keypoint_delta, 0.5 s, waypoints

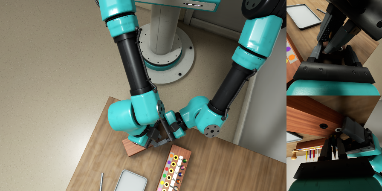R 38 810 116, 46 86 -22, 43 1 90, 18. L 40 840 131, -85 35 -39, -42 0 91, 60. Camera 877, 0 95 32, 100 0 0

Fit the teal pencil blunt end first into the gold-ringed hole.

R474448511493500486508499516 L501500501496500510505500490
